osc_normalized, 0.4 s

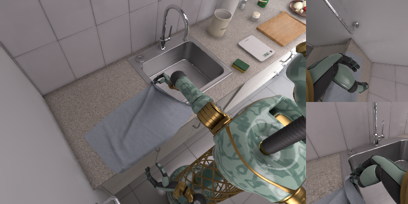R -21 -617 940, 63 -53 -58, -64 -77 0, 0, tips 12 33 104, 19 41 105, 4 42 105. L 323 -191 1098, -7 -96 26, -64 24 73, 42, tips 13 -12 104, 18 -66 105, 4 -67 105. Camera 453 -81 1867, -35 -39 -85, -80 60 5

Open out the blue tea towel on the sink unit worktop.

[0.000, 0.000, 0.000, 0.000, 0.000, 0.000, 0.07, -0.006, -0.125, 0.022, -0.004, 0.098, 0.000, 0.003, 0.075, -0.007, 0.000, 0.000, 0.000, 0.000, 0.000, 0.000, -0.06, 0.000, 0.000, 0.000, 0.000, 0.000, 0.000, 0.000, 0.000, 0.000]
